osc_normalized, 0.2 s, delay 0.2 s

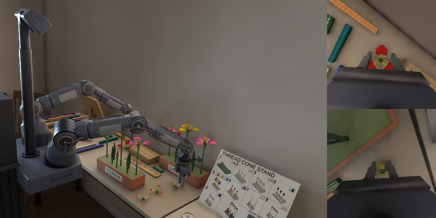R 601 -489 30, 0 1 -100, -48 -88 -1, 32. L 682 105 70, 18 10 -98, 50 -87 0, 56. Base. Camera -552 -1445 925, 68 67 -30, 72 -69 8

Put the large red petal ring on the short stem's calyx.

[0.001, 0.003, -0.004, 0.000, 0.000, 0.000, 0.71, 0.000, 0.000, 0.000, 0.000, 0.000, 0.000, -0.02, 0.000, 0.000, 0.000]
